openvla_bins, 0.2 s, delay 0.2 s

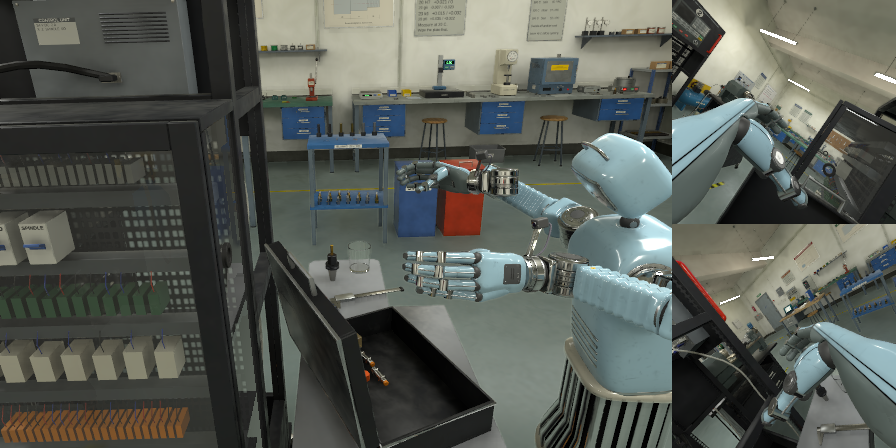R 206 -118 1271, -92 37 -15, -31 -42 85, 99, tips 16 29 128, 25 145 127, 6 145 127, -11 146 122, -28 147 107. L 166 62 807, -78 -6 63, 63 1 78, 108, tips 16 -23 126, 25 -155 127, 7 -155 127, -11 -156 122, -28 -156 103. Camera 817, -2 -93 -37

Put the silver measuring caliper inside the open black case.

114 153 152 134 139 105 160 128 129 127 128 123 128 128 123 128 128 123 128 128 122 128 128 128 128 128 128 128 255 128 128 128 128 128 128 128 128 128 128 128 128 128 128 128
